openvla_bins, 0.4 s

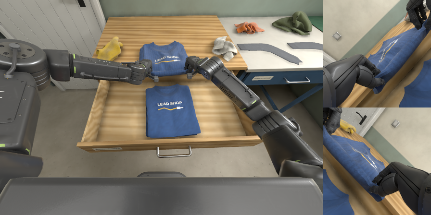R 136 -208 677, -12 20 97, -29 -94 16, 3, tips 14 26 106, 18 42 105, 3 41 106, -11 39 103, -24 39 92. L -62 -188 665, 6 19 98, -16 97 -18, 5, tips 13 -27 106, 19 -44 106, 3 -44 106, -11 -40 103, -23 -40 92. Base. Head 0 57. Camera 638, 0 -54 -84

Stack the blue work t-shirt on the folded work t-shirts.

130 145 116 127 128 127 0 128 128 128 128 128 128 128 128 128 128 128 128 128 128 128 129 144 116 128 128 128 0 128 128 128 128 128 128 128 128 128 128 128 128 128 128 128 128 128 128 128 128
